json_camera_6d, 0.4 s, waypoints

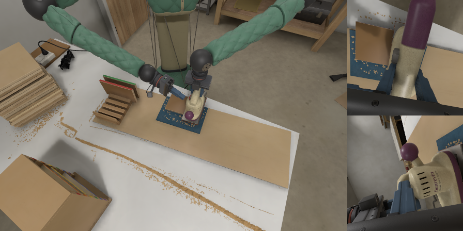R 42 -90 850, 82 57 -10, -15 37 91, 0. L 115 -111 874, 4 50 86, 93 29 -21, 34. Base. Camera 1669, -3 -49 -87
{"right": {"position": [0.042, -0.090, 0.850], "rotation": [-0.556, 0.733, -0.392, -0.151, 0.374, 0.915], "gripper": 0.000}, "left": {"position": [0.115, -0.111, 0.874], "rotation": [0.355, -0.816, 0.457, 0.934, 0.290, -0.208], "gripper": 0.034}, "base": [0.000, 0.000, 0.000]}

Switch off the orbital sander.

{"right": {"position": [0.033, -0.092, 0.852], "rotation": [-0.556, 0.734, -0.391, -0.150, 0.374, 0.915], "gripper": 0.000}, "left": {"position": [0.106, -0.113, 0.882], "rotation": [0.357, -0.820, 0.448, 0.934, 0.296, -0.202], "gripper": 0.024}, "base": [0.000, 0.000, 0.000]}
